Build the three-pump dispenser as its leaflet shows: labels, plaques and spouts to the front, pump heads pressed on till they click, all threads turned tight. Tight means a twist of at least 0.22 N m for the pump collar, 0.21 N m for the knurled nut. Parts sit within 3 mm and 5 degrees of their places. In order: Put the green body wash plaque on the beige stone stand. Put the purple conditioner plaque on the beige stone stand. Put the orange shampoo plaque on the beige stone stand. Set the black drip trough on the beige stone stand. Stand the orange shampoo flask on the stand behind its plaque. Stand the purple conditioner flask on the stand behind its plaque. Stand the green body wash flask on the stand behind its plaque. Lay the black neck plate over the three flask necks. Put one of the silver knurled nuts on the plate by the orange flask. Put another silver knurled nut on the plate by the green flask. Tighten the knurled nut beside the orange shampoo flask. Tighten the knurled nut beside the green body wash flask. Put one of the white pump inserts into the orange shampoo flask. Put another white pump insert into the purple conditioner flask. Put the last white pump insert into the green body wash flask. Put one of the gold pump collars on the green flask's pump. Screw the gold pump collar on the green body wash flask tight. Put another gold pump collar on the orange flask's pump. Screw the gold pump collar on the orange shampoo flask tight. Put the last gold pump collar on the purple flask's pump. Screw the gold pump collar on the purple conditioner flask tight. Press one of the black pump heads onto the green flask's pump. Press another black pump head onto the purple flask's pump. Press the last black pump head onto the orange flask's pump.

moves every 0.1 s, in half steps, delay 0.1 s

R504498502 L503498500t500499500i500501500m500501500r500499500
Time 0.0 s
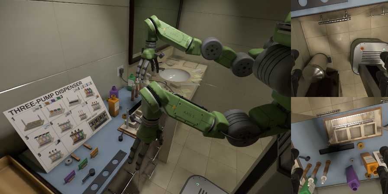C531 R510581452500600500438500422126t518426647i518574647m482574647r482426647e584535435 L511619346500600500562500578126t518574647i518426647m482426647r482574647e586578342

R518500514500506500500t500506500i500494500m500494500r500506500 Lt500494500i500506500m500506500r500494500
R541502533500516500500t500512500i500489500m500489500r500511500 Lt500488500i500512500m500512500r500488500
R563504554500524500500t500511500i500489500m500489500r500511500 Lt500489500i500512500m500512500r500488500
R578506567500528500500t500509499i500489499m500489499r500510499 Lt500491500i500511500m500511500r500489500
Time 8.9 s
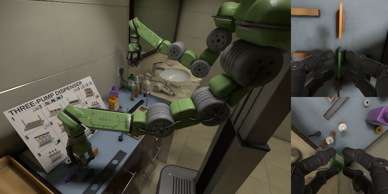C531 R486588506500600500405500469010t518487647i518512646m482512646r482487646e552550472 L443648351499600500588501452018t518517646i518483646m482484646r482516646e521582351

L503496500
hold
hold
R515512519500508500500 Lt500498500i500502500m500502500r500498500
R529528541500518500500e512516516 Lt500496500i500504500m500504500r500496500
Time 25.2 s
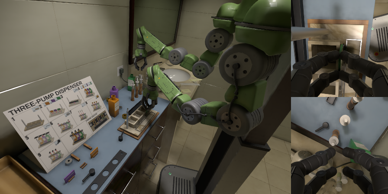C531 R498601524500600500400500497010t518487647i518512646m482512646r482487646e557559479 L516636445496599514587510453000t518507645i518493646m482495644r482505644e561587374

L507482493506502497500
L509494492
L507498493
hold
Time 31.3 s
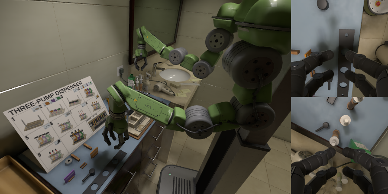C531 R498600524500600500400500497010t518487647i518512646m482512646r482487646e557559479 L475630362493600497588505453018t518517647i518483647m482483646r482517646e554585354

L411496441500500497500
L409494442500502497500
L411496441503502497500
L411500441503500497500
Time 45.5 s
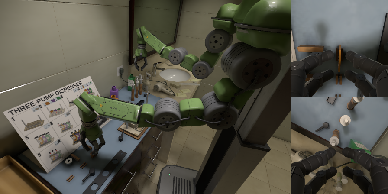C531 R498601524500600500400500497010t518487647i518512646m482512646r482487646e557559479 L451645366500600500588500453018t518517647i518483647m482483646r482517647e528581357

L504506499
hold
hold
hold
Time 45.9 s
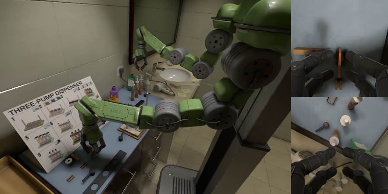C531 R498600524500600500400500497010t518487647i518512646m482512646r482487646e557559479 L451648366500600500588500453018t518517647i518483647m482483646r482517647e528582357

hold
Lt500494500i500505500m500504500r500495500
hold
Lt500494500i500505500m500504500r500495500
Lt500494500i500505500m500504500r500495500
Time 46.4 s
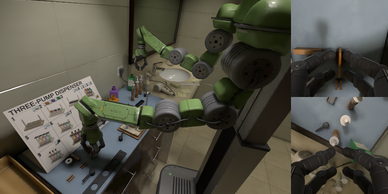C531 R498600524500600500400500497010t518487647i518512646m482512646r482487646e557559479 L451648366500600500588500453011t518513647i518486647m482485646r482514647e528582357

Lt500494500i500505500m500504500r500495500
Lt500494500i500505500m500504500r500495500
Lt500499500i500501500m500504501r500495500
Lt500500499i500500499m500505500r500495500
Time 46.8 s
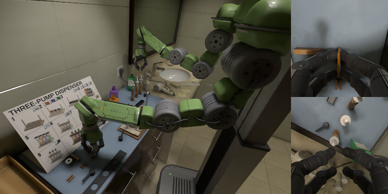C531 R498600524500600500400500497010t518487647i518512646m482512646r482487646e557559479 L451648366500600500588500453001t518507648i518490647m482490647r482508647e528582357

Lt500492496i500511495m500508496r500492496
Lt500485493i500520491m500516491r500483491
Lt500481490i500526486m500523486r500476485
Lr500477487
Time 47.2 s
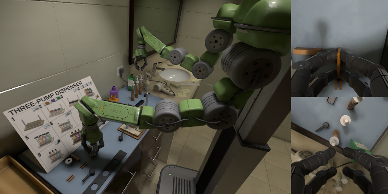C531 R498600524500600500400500497010t518487647i518512646m482512646r482487646e557559479 L451648366500600500588500453000t518505647i518491646m482491646r482506646e528582357

L501482499i500525487r500478487
L503452500t500483491
L518432508500500503500m500522488e514492503
L546428523498502504500e539500508
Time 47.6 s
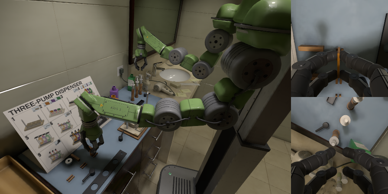C531 R498600524500600500400500497010t518487647i518512646m482512646r482487646e557559479 L451641366499600500588501453000t518505646i518491646m482492646r482506646e528580357

L569438537498502504500
L584452545498500504500
L593466548497500503500
L591470550497500503500
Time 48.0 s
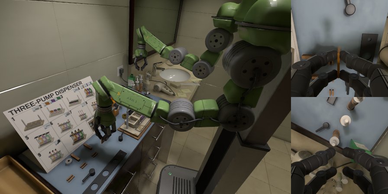C531 R498601524500600500400500497010t518487647i518512646m482512646r482487646e557559479 L466629375494600498588504452000t518505646i518491646m482492646r482506646e541581359

L590474551497500503500
L590476551497500503500
L590476554497500503500
L589478559500500503500e550496495
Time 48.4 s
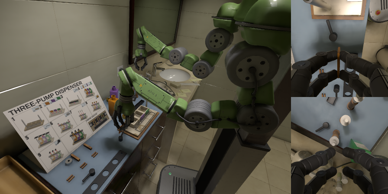C531 R498601524500600500400500497010t518487647i518512646m482512646r482487646e557559479 L485623386490599496587506452000t518505646i518491646m482492646r482506646e557581359

L583486568500500503500e537504499
L571494578497500503500e520504507
L551510586497500503500
L525532590498500504500
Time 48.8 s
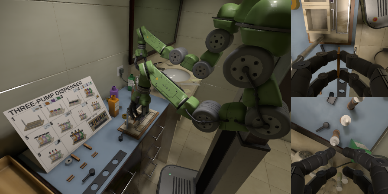C531 R498600524500600500400500497010t518487647i518512646m482512646r482487646e557559479 L500620402487599494587509452000t518505646i518491646m482492646r482506646e566581359

L508548577
L503558551500502503500
L502548526
L504524507501500501500
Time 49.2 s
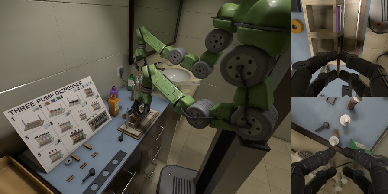C531 R498601524500600500400500497010t518487647i518512646m482512646r482487646e557559479 L502629416485599492587510451000t518505646i518491646m482492646r482506646e563583365

L503506497
hold
hold
L500512497
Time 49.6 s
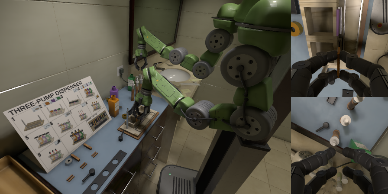C531 R498600524500600500400500497010t518487647i518512646m482512646r482487646e557559479 L502633417484598493587510451000t518505646i518491646m482492646r482506646e563585365

L499524499501500501500
L496526498
L496520498
L499516499
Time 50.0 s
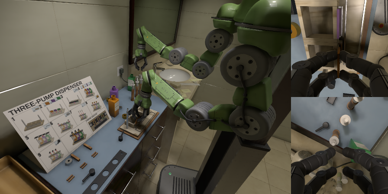C531 R498601524500600500400500497010t518487647i518512646m482512646r482487646e557559479 L501637417484598493587511451000t518505646i518491646m482492646r482506646e564586365

L501510501
L504506502
L503502500504500499500
L499504496513502491500
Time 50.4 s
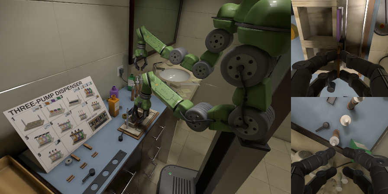C531 R498600524500600500400500497010t518487647i518512646m482512646r482487646e557559479 L501640418484598494587511451000t518505646i518491646m482492646r482506646e563587365

L495508491522502485500
L495508491516502485500m500523487r500479488
L496508496503500489500
hold
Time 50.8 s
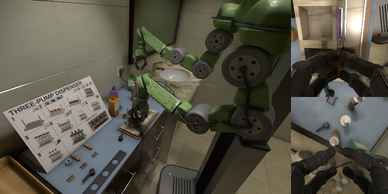C531 R498600524500600500400500497010t518487647i518512646m482512646r482487646e557559479 L500641417493600504587508451000t518505646i518491646m482492646r482506646e563588363

hold
hold
hold
Lt500487494i500519491m500518491r500484492
Lt500496498i500507497m500506497r500494497
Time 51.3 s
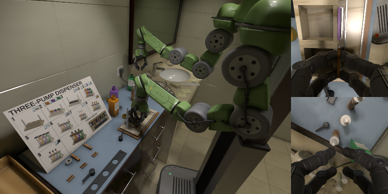C531 R498601524500600500400500497010t518487647i518512646m482512646r482487646e557559479 L500641417494600504587507452000t518505646i518491646m482492646r482506646e562587364

Lt500501500i500499500m500499500r500501500
Lt500501500m500499500r500501500
Lt500501500i500498500m500498500r500501500
Lt500501499i500497500r500501499
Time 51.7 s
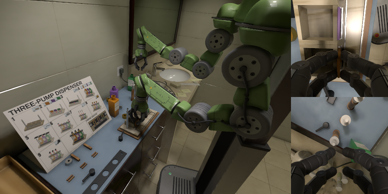C531 R498600524500600500400500497010t518487647i518512646m482512646r482487646e557559479 L500641417494600504587507452001t518508647i518490646m482490646r482508646e562587364

Lt500506499i500494500m500495500r500505499
Lt500507499i500493500m500493500r500506500
Lt500505500i500493501m500492501r500504501
Lt500501500i500496501m500495501r500502501
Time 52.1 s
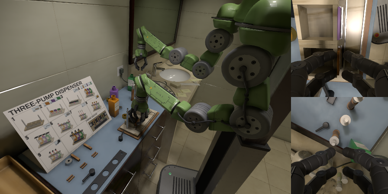C531 R498601524500600500400500497010t518487647i518512646m482512646r482487646e557559479 L500642417494600503587506452013t518514646i518485646m482485646r482513646e562587364

Li500501501m500501501
Li500503500m500504500
hold
hold
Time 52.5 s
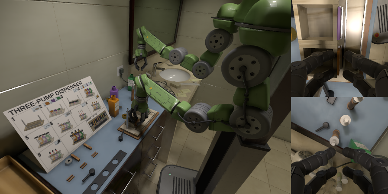C531 R498601524500600500400500497010t518487647i518512646m482512646r482487646e557559479 L500642417494600503587507452013t518514646i518485647m482485647r482514647e562587364

hold
hold
hold
hold
R504506466500506500500 L509470492501498499500
